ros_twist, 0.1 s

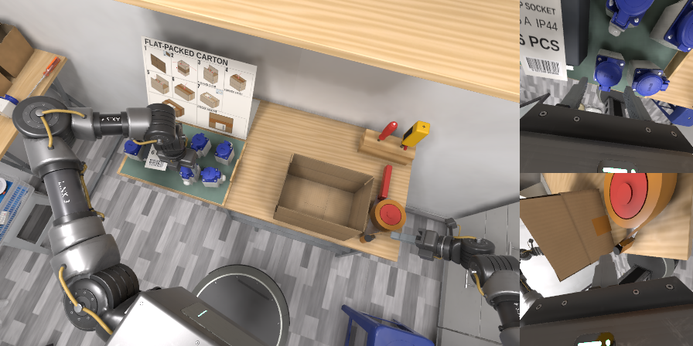R 574 -295 129, -9 76 -64, 7 -64 -77, 0. L 423 411 115, -7 -2 -100, 29 -96 0, 65. Base. Camera 256 17 1046, 29 17 -94, 51 -86 1

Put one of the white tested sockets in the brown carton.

right_twist: {linear: {x: 0.000, y: 0.000, z: 0.000}, angular: {x: 0.00, y: 0.00, z: 0.00}}
right_gripper: {position: 0.000}
left_twist: {linear: {x: 0.004, y: 0.001, z: -0.105}, angular: {x: 0.00, y: 0.00, z: 0.00}}
left_gripper: {position: 0.065}
cmd_vel: {linear: {x: 0.000, y: 0.000}, angular: {z: 0.00}}
